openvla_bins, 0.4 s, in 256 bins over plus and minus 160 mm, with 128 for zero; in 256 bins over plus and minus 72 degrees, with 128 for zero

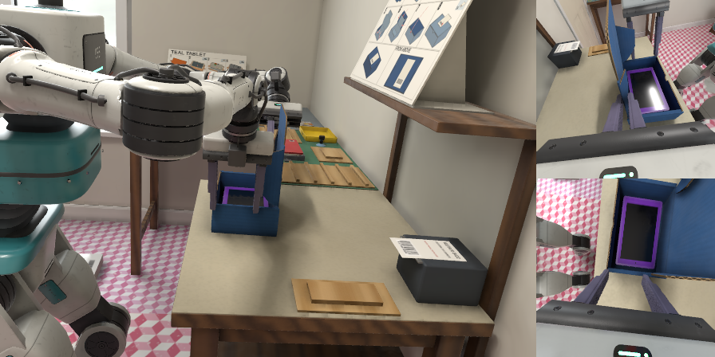R -69 52 922, -9 81 58, 100 8 4, 76. L 18 -51 1113, -4 86 -52, -100 -8 -6, 12. Base. Camera 424, 9 -94 -32

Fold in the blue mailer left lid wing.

128 128 128 128 128 128 152 128 128 128 128 128 128 143 128 128 128
